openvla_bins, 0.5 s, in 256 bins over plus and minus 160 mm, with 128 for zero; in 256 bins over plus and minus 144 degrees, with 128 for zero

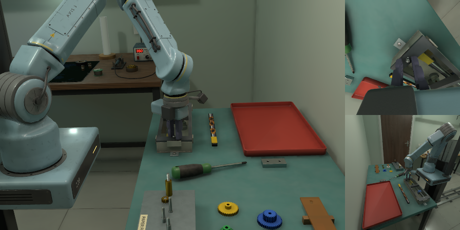R 14 54 1052, 5 93 36, -75 -21 63, 18. Base. Camera 498, -5 -93 -37

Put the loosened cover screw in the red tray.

123 128 128 130 166 143 2 128 128 128
